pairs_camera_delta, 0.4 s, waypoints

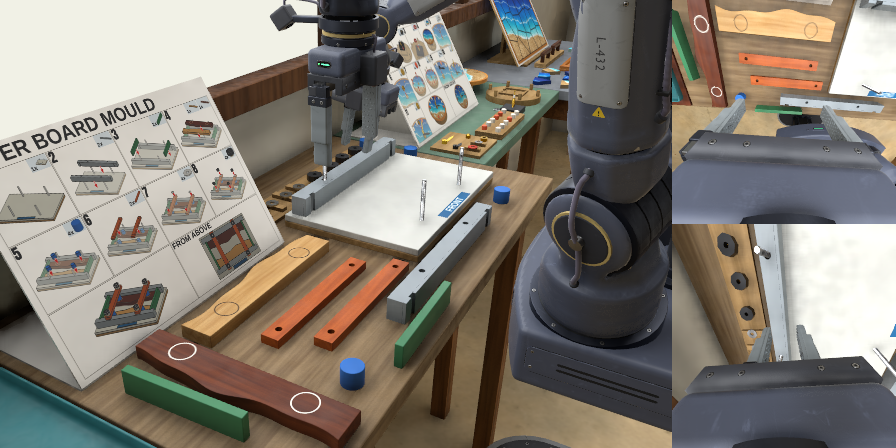R 39 -154 1202, -14 84 52, 85 37 -37, 35. L 15 -106 807, 0 89 45, 50 -39 77, 110. Base. Camera 515, 0 -89 -45

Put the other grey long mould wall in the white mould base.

R: position x=+62 y=+32 z=-120 rotation rx=-1.9 ry=+1.7 rz=-3.6 grip=+5 | L: position x=-1 y=+90 z=-58 rotation rx=-0.1 ry=+0.0 rz=+0.0 | base forward=+0 left=+0 turn_left=+0.0
